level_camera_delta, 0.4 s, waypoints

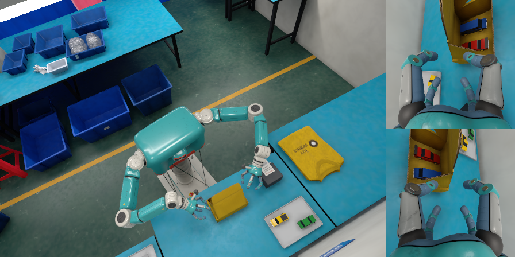R -93 1347 303, 77 63 -11, -14 -1 -99, 65, tips 0 -39 123, 39 0 123, 0 39 123, -39 0 123. L 173 1349 437, -36 63 -68, -88 0 47, 66, tips 0 40 123, 40 0 123, 0 -40 123, -40 0 123. Base. Camera 1522, -10 84 53, 99 12 0

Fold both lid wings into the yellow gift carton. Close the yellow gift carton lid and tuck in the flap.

R503500470526519501534t500479500i521500500m500521500r479500500 L500472500518487517477t500487500i488500500m500512500r512500500 B500500500
